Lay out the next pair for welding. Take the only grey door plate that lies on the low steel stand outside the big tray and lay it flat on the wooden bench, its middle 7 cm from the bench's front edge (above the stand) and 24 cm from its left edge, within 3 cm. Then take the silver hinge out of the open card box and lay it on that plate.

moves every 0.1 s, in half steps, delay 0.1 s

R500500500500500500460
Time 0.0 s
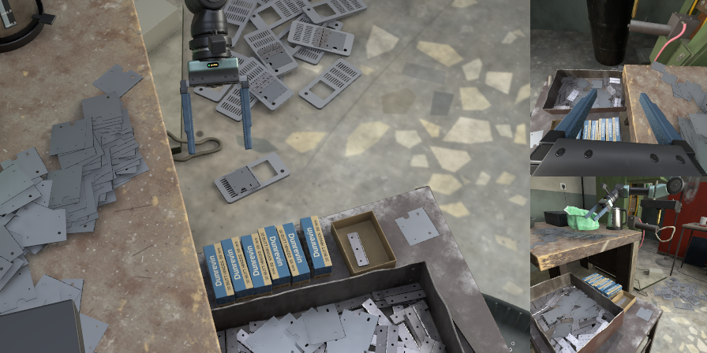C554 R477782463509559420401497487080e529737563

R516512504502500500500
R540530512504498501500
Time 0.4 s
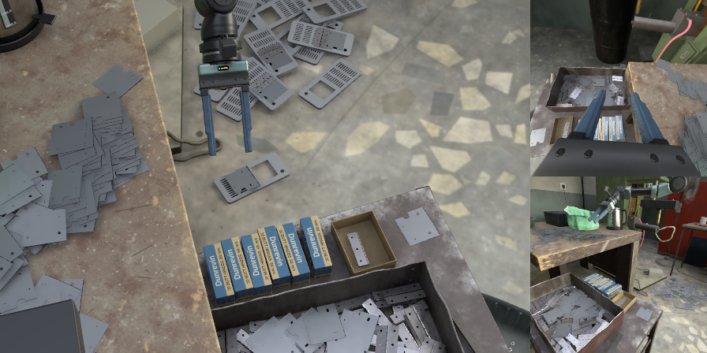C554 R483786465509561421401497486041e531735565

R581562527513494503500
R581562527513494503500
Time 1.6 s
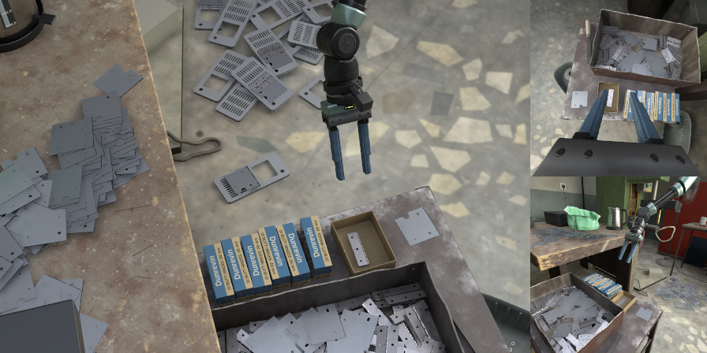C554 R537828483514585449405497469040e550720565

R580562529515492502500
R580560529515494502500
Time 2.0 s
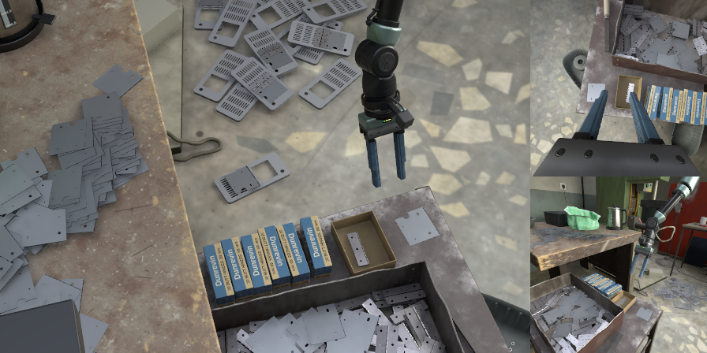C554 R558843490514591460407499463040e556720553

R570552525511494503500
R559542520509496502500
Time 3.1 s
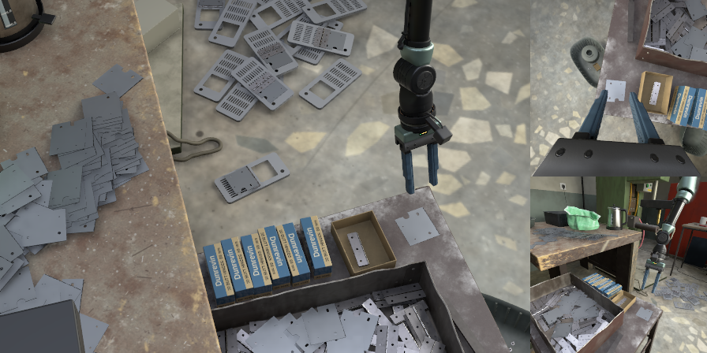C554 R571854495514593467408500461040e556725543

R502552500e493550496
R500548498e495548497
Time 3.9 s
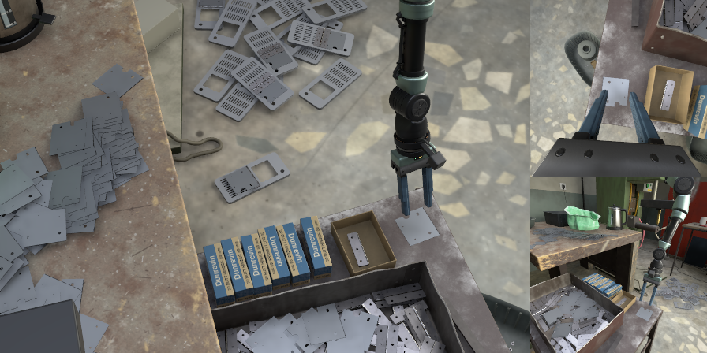C554 R571874495514593467408500461040e555744543

R500518500e510520508
Re507506504
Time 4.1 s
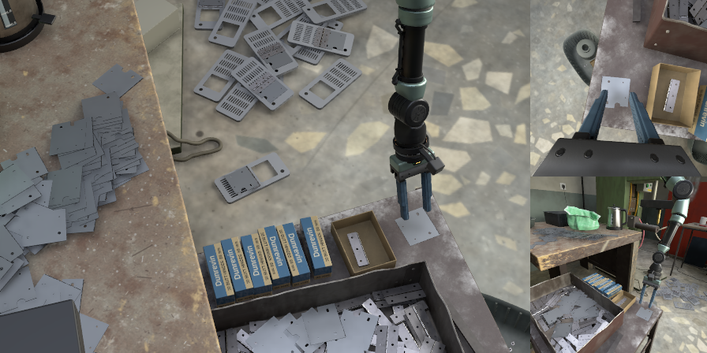C554 R571877495514593467408500461040e555748543

hold
hold
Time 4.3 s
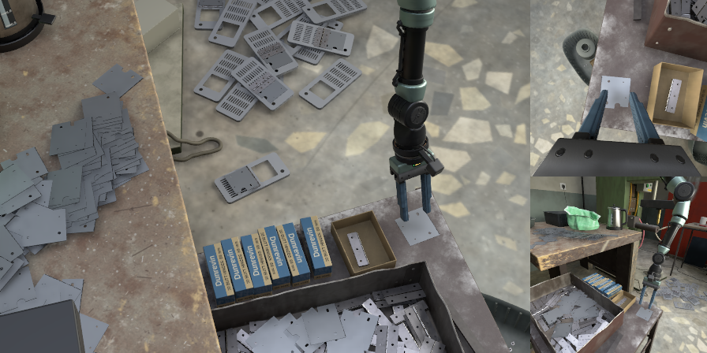C554 R571878495514593467408500461040e556749544

hold
hold
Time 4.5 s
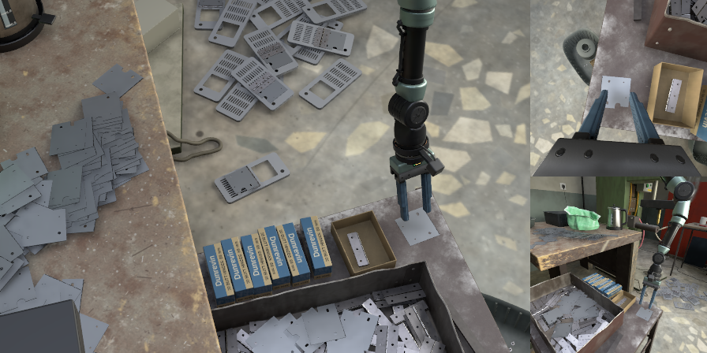C554 R571878495514593467408500461040e556749544

R505518497
R511536495
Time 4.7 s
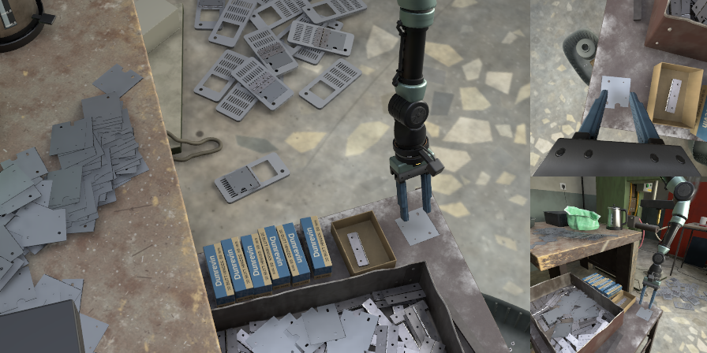C554 R571878495514593467408500461040e556749544

R509542496500498500500
R507538496
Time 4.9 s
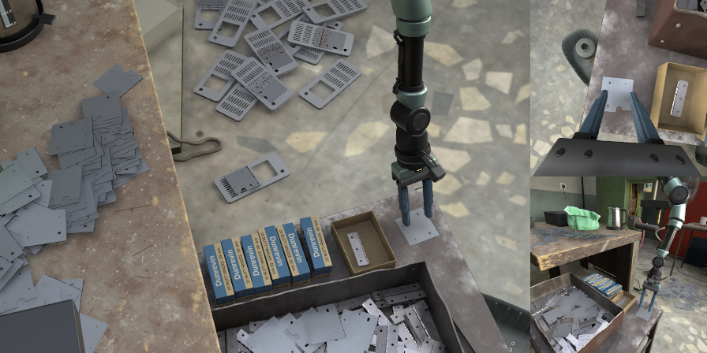C554 R572884494514593467408500460040e551754539

R504530499
R502522501
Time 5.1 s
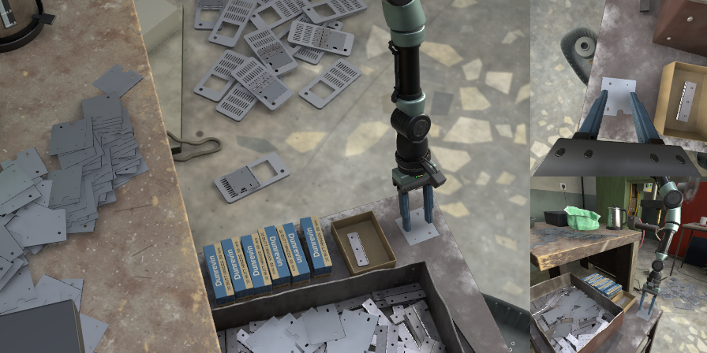C554 R573887494514593467408500460040e549756537

R500512502
hold
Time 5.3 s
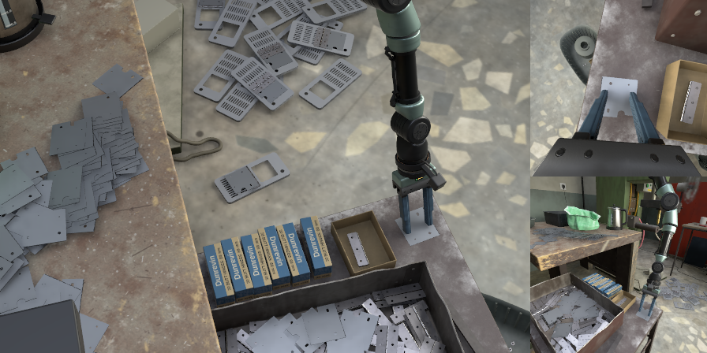C554 R573889494514593467408500460040e546759536

hold
R486504518502502500500
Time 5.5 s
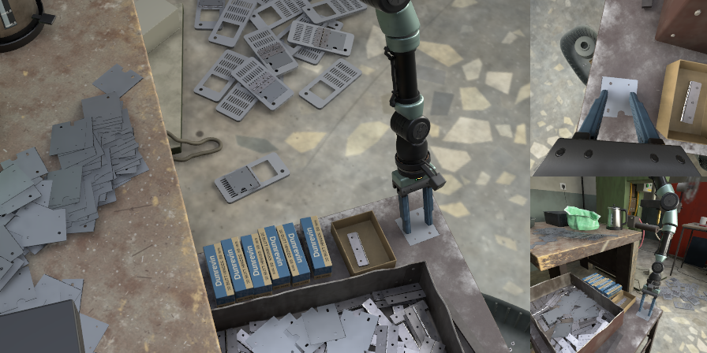C554 R573889494514593467408500460040e546759536

R471504539502504500500
R458506554500506500500
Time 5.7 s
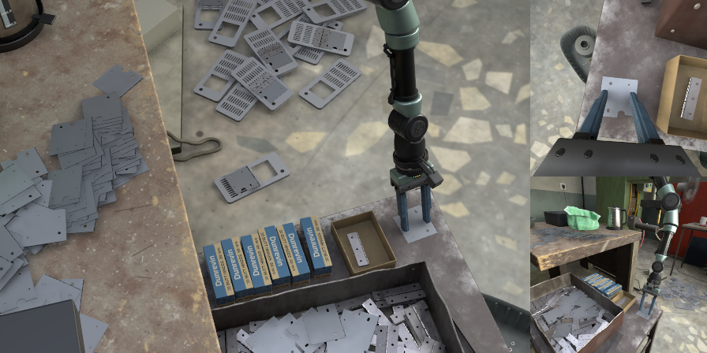C554 R571889497514593467408500461040e546759537

R456506561500508500500
R460506554500508502500
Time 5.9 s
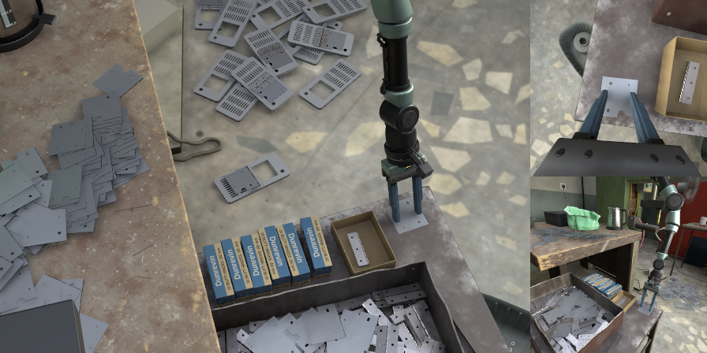C554 R567889503514593466407500463040e545759544

R469504541502506501500
R481496523
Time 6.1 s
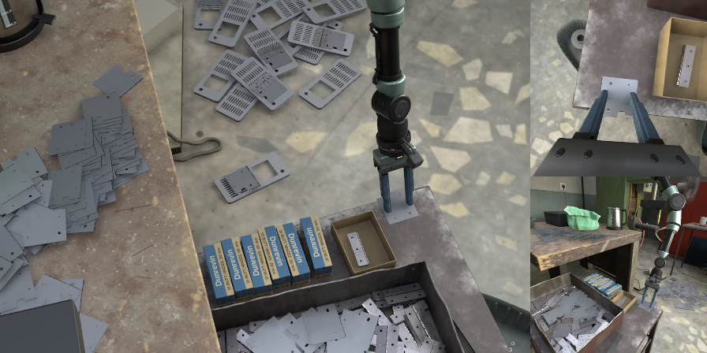C554 R563889509513593466406500466040e543758553

R492488508
R499490502
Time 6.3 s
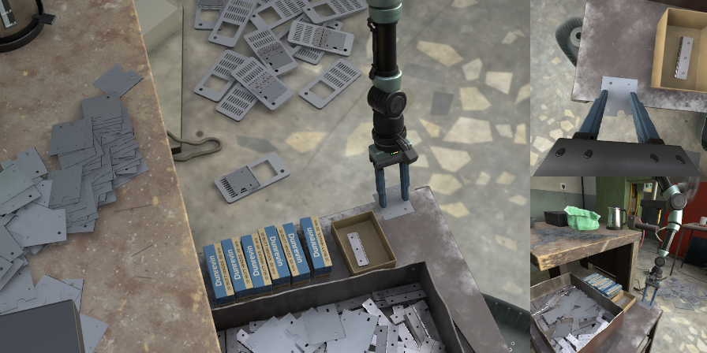C554 R562888510512593466406500466040e543758553

hold
hold
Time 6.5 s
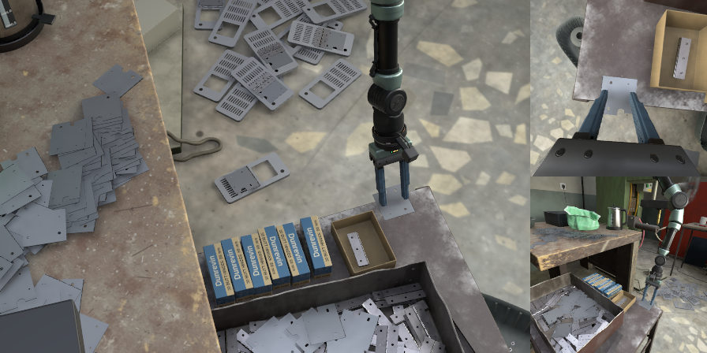C554 R562887510512593467406500466040e544756554

hold
R498500507498500500540
R494500516498500499500
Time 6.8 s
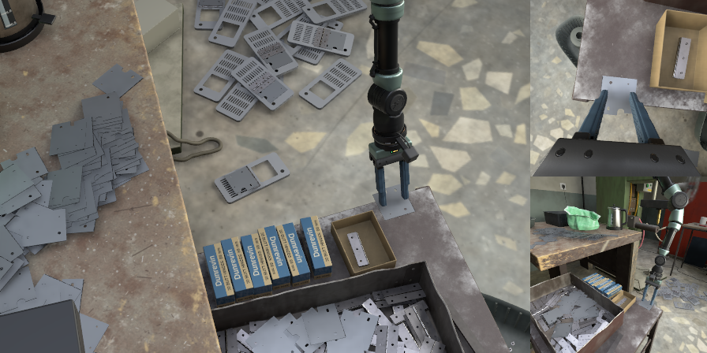C554 R562887510512593466406500466040e544756555

R491500523498500499500
R492502525
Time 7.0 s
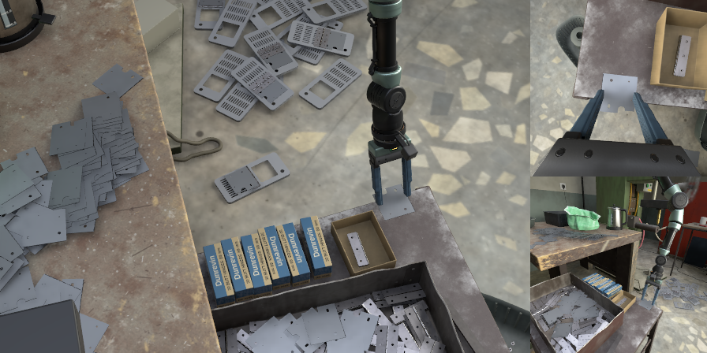C554 R561887512513593466406500466068e542757558

R494506518
R496512509
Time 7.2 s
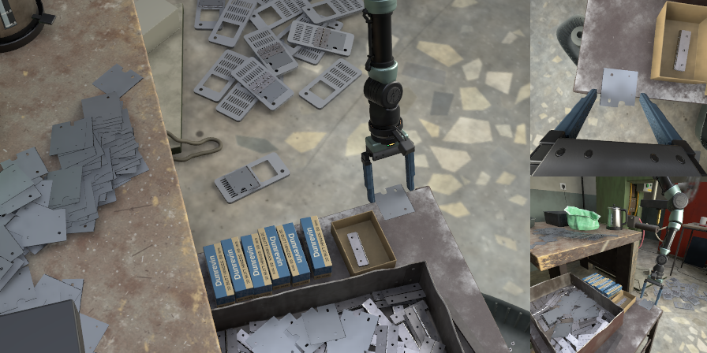C554 R560887514513593465406500466080e541757559

R499512504
R500510502
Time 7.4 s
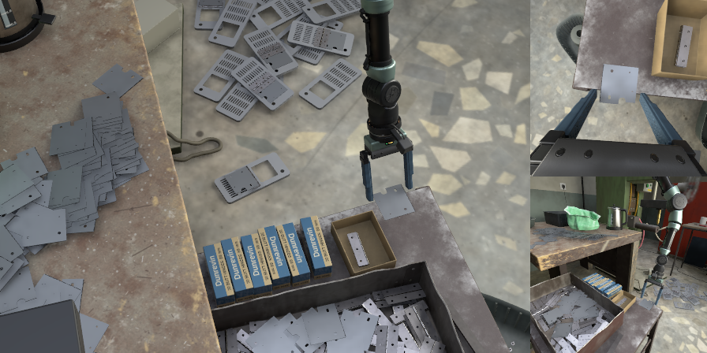C554 R560889516513593465406500466080e539759559

R500506500
R500502500
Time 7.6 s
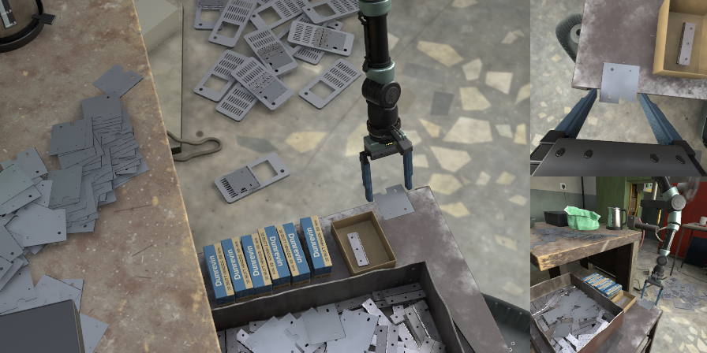C554 R560890516513593465406500466080e538759558

hold
hold
R500500500500500500483
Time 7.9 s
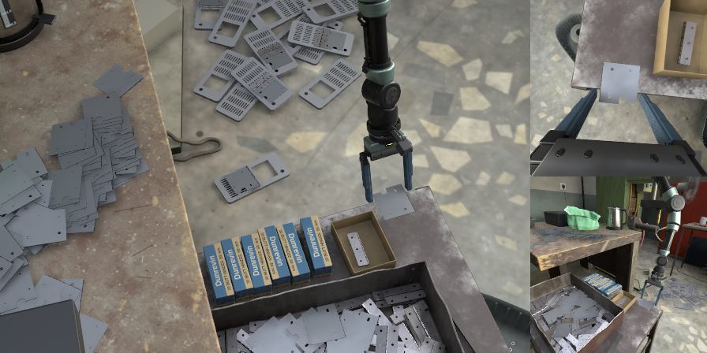C554 R560890516513593465406500466080e538759558

hold
hold
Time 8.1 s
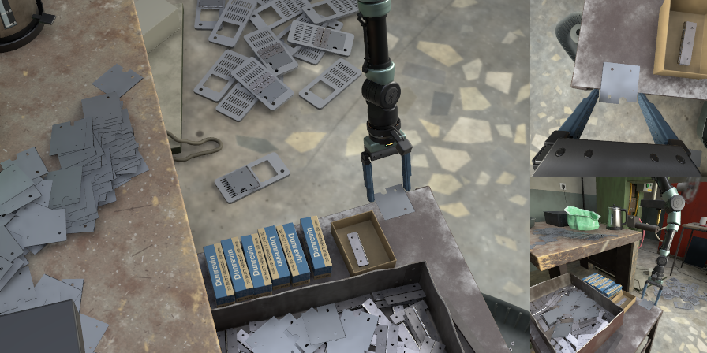C554 R560890516513593465406500466069e538759558

hold
R501498498
R505480486
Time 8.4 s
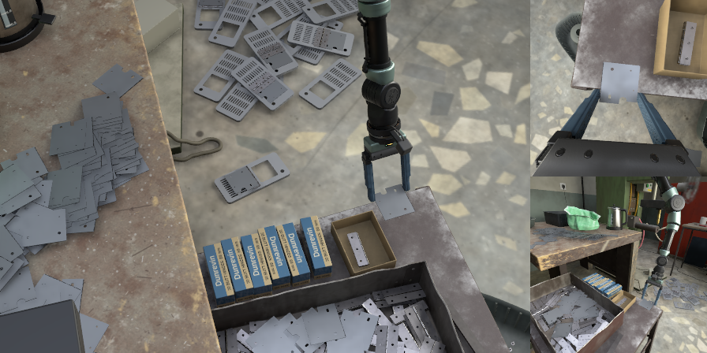C554 R560890516513593465406500466069e538759558

R508458473500502500490
R508436461500506500500
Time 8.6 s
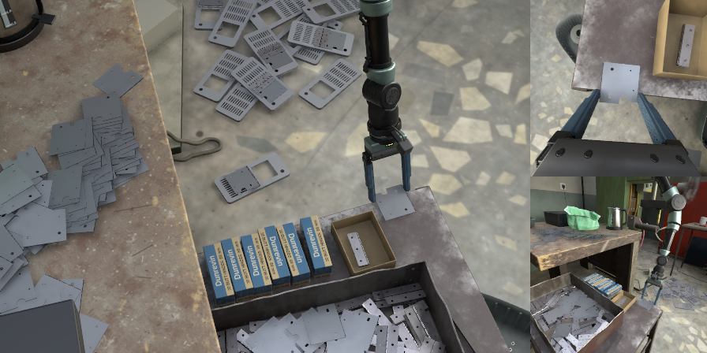C554 R561887514513593465406500466069e543755559

R502422450500510500500e569436503
R483418449500512500500e564436498
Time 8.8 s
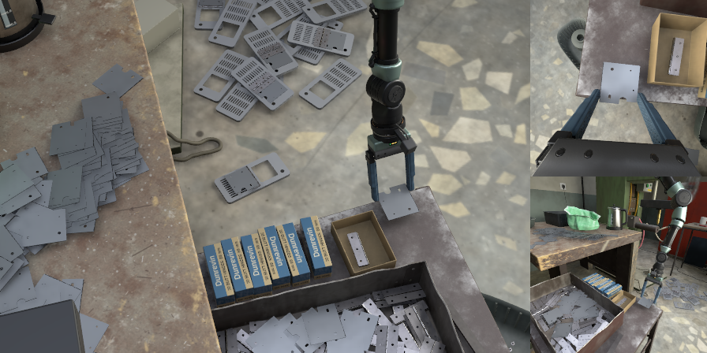C554 R561879509512593465405501469069e551748559

R464418447498514500500e555440490
R450422449498514500500e544448485
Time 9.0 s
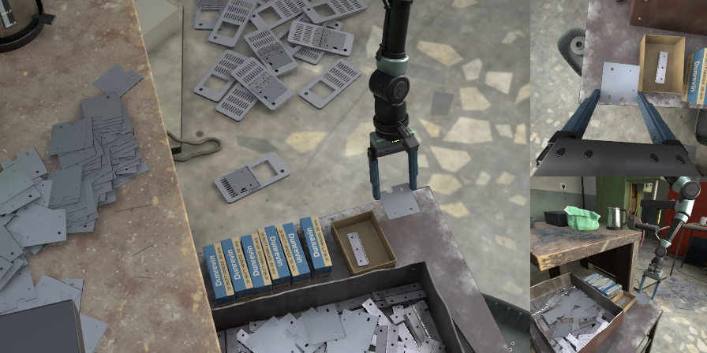C554 R560872505511593465404501472069e555744559

R438428452500516500500e526464495
R430432454500518500500e502484516
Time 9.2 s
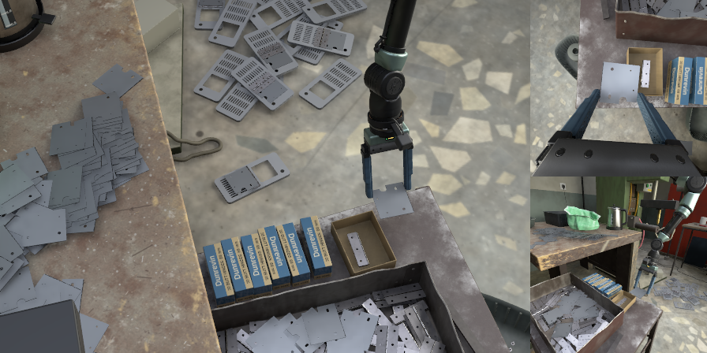C554 R552861498508593464402501479069e561736557

R429434456500518502500e492496525
R429434456500518500500e494500516
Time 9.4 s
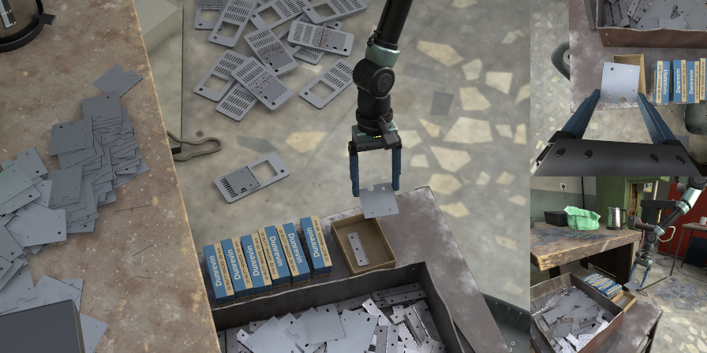C554 R546855494507593464401501484069e561736558

R427436457500518500500e500500500
R427436457500518500500e500504492
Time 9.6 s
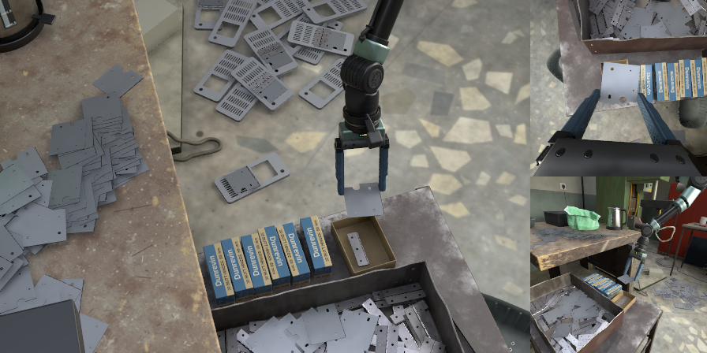C554 R539848489504593464400501491069e560736560

R427436457500520500500e505506480
R427434457502520501500e511506464
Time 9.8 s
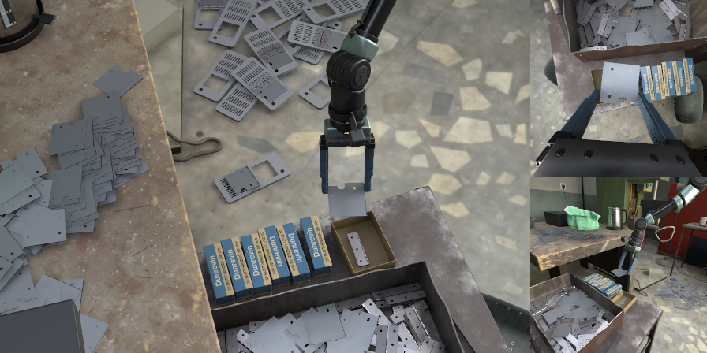C554 R528839484501593464400501500069e561736558

R427434457502520501500e514506451
R427436457500520500500
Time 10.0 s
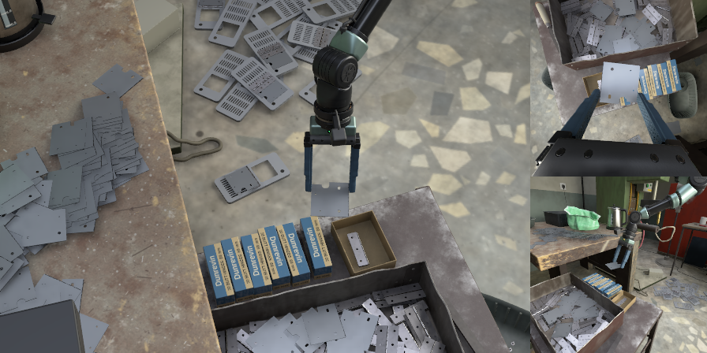C554 R520832479498594465400500508069e562737553

R427436457500520500500
R425438457500520500500
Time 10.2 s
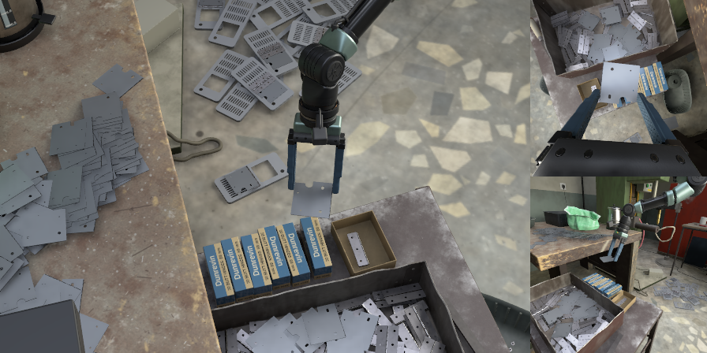C554 R514826475496594465401501514069e563738550

R421442458500520500500
R419448457500518500500
